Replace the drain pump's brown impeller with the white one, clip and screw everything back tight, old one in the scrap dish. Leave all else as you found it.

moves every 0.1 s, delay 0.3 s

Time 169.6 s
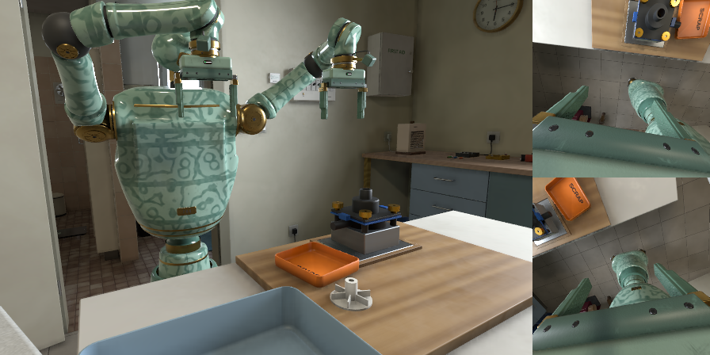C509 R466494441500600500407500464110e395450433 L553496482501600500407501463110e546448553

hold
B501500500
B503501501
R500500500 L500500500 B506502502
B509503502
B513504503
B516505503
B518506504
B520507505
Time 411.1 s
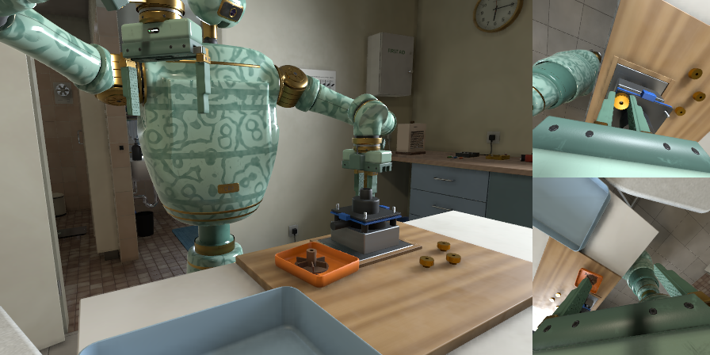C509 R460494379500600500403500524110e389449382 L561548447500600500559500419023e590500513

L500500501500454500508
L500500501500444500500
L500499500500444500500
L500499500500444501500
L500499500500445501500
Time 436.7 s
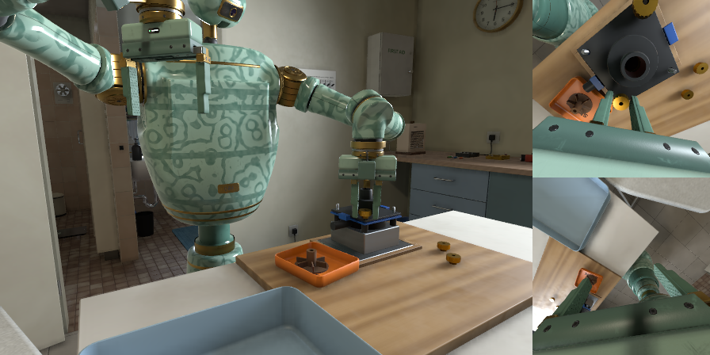C509 R460494379500600500403500524110e389449382 L553548418500600500598500479030e584502482

L499500500501444501500
L499500500500444501500
L500499500500444500500
L500499501500445500500
L500499501501445500500
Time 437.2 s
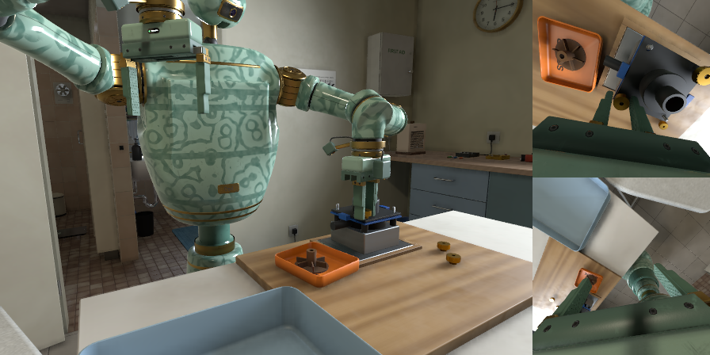C509 R460494379500600500403500524110e390449382 L553548418500600500569500573030e586498481

L500499500501445500500
L500499500500445501500
L500500500500445501500
L500500500500445500500
L499499500500444500500
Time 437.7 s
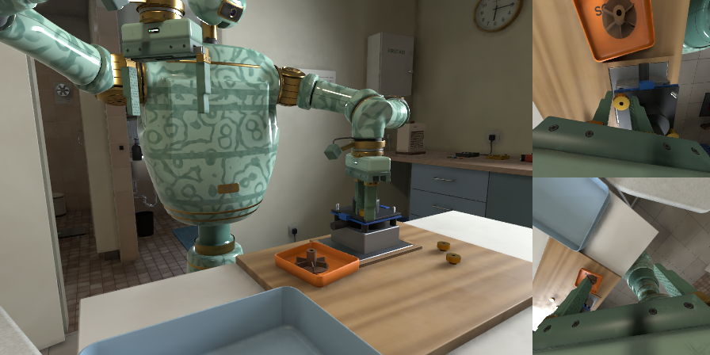C509 R460494379500600500403500524110e390449382 L553548418500600500473500596030e587493480

L499499500500445500500
L500500501500445501500
L500499500500444501500e500496499
L500499500500445500500
L499500500500444500500
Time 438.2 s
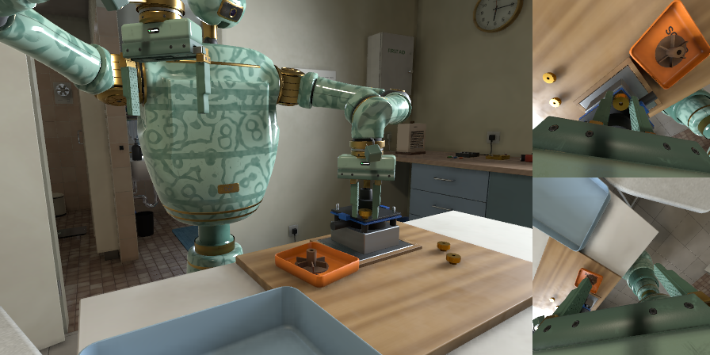C509 R460494379500600500403500524110e390449382 L553548418500600500408500538030e588488479

L499500501500445501500
L500499501500445501500
L500499500500444500500
L500499500500444500500
L499499500500451501487
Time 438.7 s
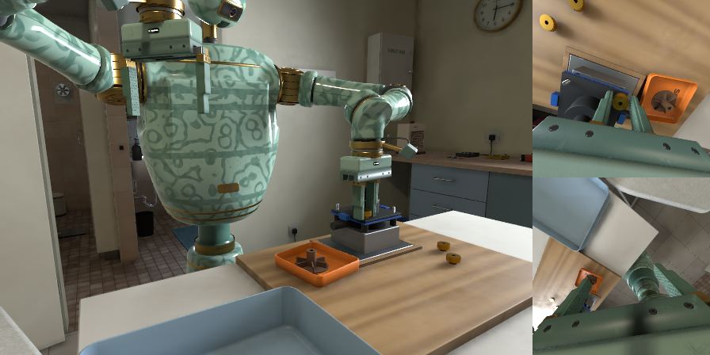C509 R460494379500600500403500524110e389449382 L553548418500600500425500433030e589485479

L500499500500489501500
L500500501500531500500
L500500500500551499500
L499500500500556499500
L499500500500556500493
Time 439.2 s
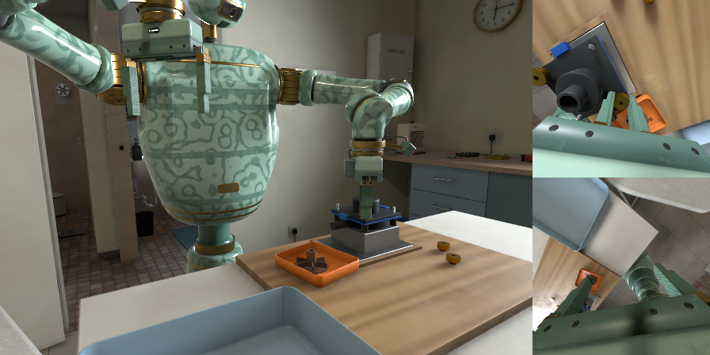C509 R461494380500600500403500524110e390449382 L553548418500600500475500403023e589482478

L499500500500557500504
L499500500500557500500
L499500500500556500500
L499500500500556500500
L499500500500556500500
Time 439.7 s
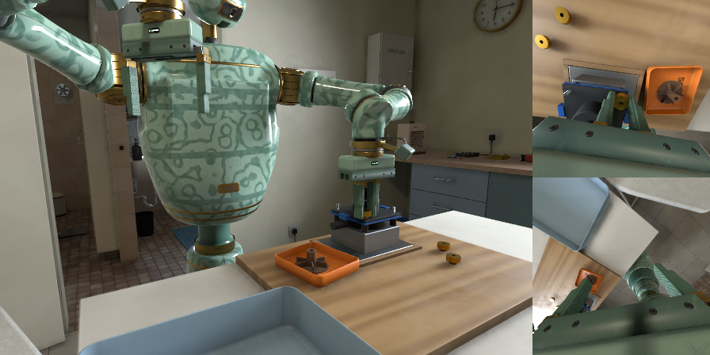C509 R461494379500600500403500524110e389449382 L553548418500600500405500470022e589485479

L499500500499556500500e498512502
L499500500499555500500
L499500500499557500500
L500500500499557500500
L500500500499556500500
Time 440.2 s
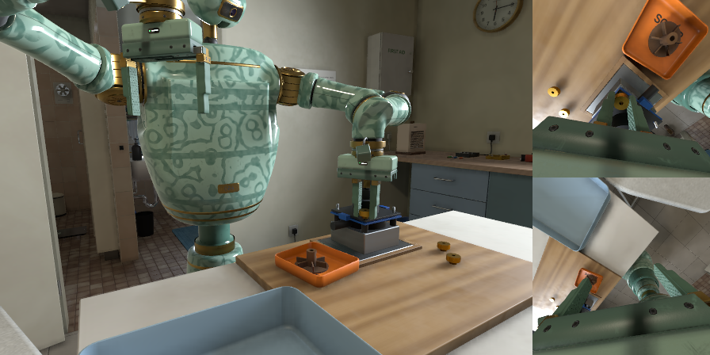C509 R461494379500600500403500524110e389449382 L553548418500600500424500565023e588490480

L500500500499556500500
L500500500499555500500
L500500500499555500500
L500500500499556500500
L500500500499556500500e497512503
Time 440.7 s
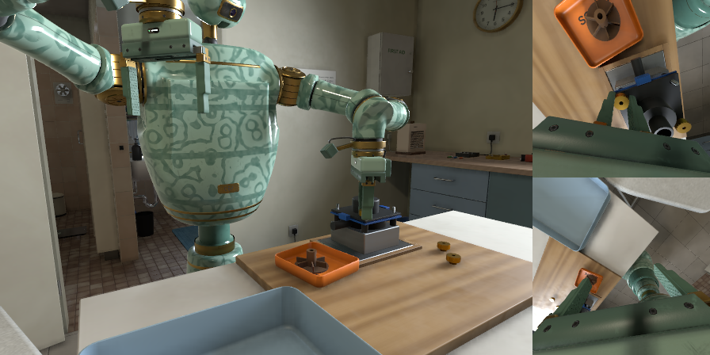C509 R460494379500600500403500524110e389449382 L553548418500600501517499599023e587494480

L500500500499556500500
L500500500499556500500
L500500500499555500500
L500500501499556500500
L500500501499556500500
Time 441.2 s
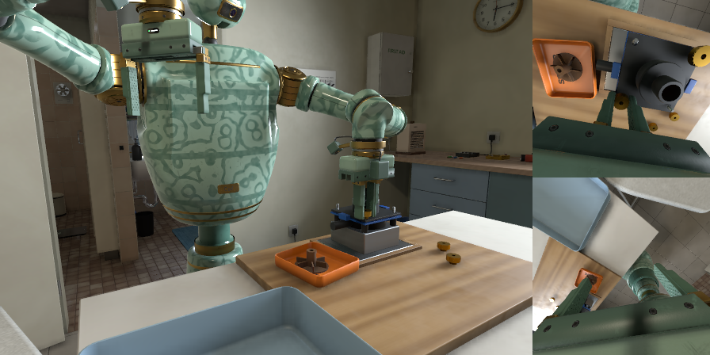C509 R460494379500600500403500524110e389450382 L553548418500600501589499546023e586499481

L500501501499555500500
L500501501500556500500e494512502
L500501501500553500500
L500501501500533500500
L500501501500512500500
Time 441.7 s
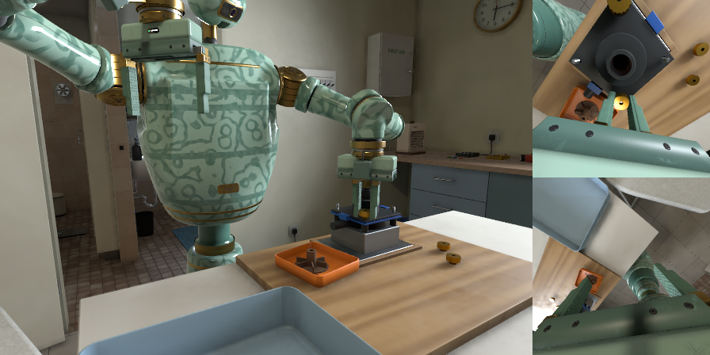C509 R460494379500600500403500524110e389449382 L553548418500600500580500440023e584503481

hold
hold
L500500501500477500510
L500500501500454500508
L500500501500445500500
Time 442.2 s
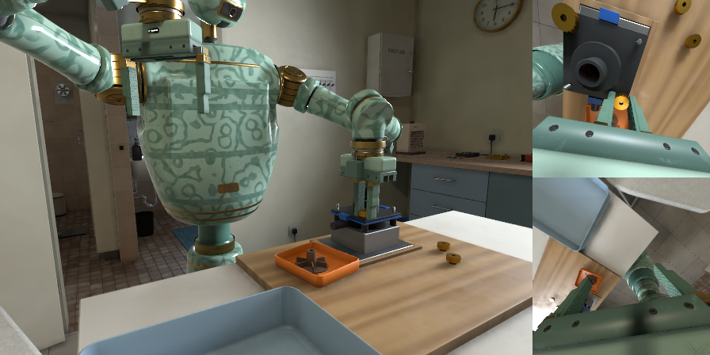C509 R460494379500600500403500524110e389449382 L552548417500600500550500414023e582506482

L500500500500444500500
L500499500500445500500
L500499500500445500500
L500499500500445500500e502494499
L499499500500444501500
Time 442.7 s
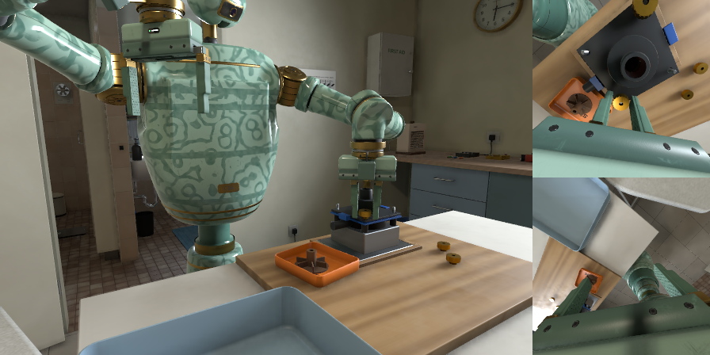C509 R461494379500600500403500524110e389449382 L553549418500600500595500469031e584502481

L499500500500445501500
L500499500500445500500
L500499500500444500500
L500499501500444500500
L500500501501445500500
